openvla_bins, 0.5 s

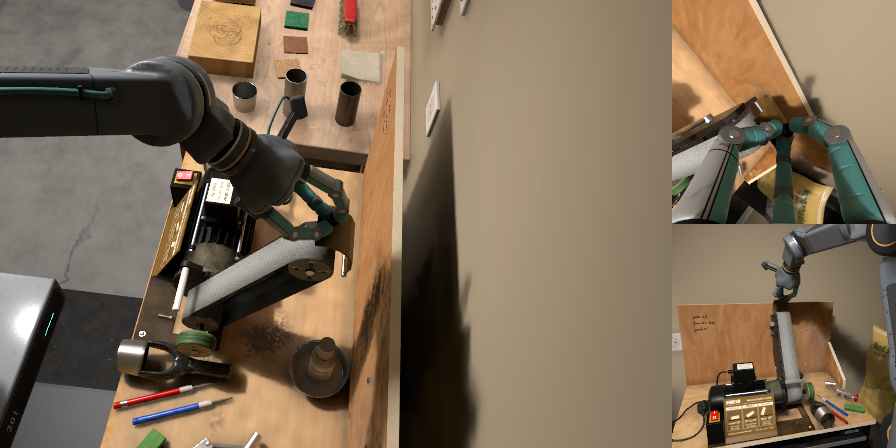R -11 -8 740, 64 46 61, 33 56 -76, 9, tips 0 -10 145, 13 8 146, -10 5 146. Camera 1015, 12 -54 -83

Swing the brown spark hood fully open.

153 129 126 128 122 132 0 128 127 129 129 128 129 128 128 128
